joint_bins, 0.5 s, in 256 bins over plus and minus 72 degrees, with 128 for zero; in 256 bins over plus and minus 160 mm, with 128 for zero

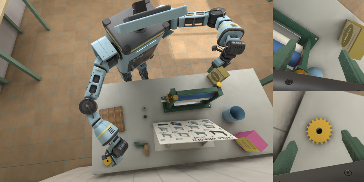R joints 91 57 -94 66 -125 81 -74, 525 -617 934, 1 -57 -82, -100 -2 -1, 82. L joints 121 48 -92 90 -79 101 -146, 498 299 1165, 0 1 -100, 15 99 1, 80. Torso joints 494. Base. Camera 577 -403 1962, -31 21 -93, 60 80 -2

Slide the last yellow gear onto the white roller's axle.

121 124 128 112 129 115 122 189 128 128 128 128 128 128 128 185 128 128 128 128
